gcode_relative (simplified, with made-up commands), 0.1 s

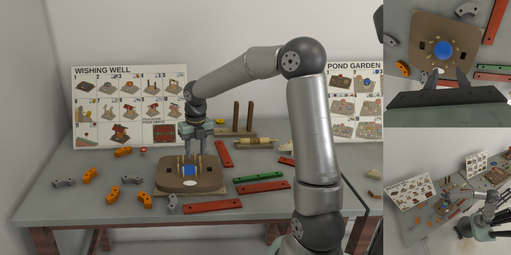R 456 -198 1032, 0 0 -100, -67 -74 0, 43. Camera 71 585 1611, 40 -78 -48, -89 -45 -1

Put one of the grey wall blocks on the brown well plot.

G91 G1 X2.7 Y17.5 Z-9.1 A0.0 B0.0 C-0.4 S42.7
